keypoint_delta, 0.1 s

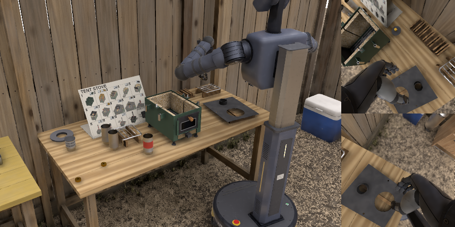R 523 905 2202, -58 78 -24, 68 62 40, 32, tips 15 23 124, 21 71 125, 4 70 125, -12 71 122, -27 73 110. L 249 832 2183, 51 79 35, 71 -61 35, 81, tips 15 0 125, 20 -96 126, 4 -95 125, -13 -96 122, -28 -91 109. Base. Camera 1836, 0 46 89, 100 -1 0

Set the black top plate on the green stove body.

R506540500502503504497497500t499500500i500500500m500500500l500500500 L502547503488511492512490505t500491499i501510499m500512500r500512500l500512501 B500500500
